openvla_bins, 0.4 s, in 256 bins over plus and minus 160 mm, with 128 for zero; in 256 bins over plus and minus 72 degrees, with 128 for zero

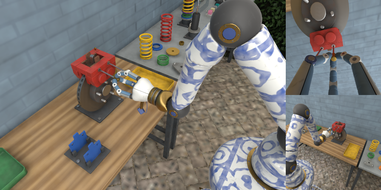R -92 -59 792, -83 -39 41, -43 -4 -90, 8, tips 0 -12 146, 10 8 146, -9 5 146. Base. Camera 780, -2 -71 -70

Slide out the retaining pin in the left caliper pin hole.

131 130 128 128 128 128 23 128 115 133 142 137 136 114 137 135 128 128 128
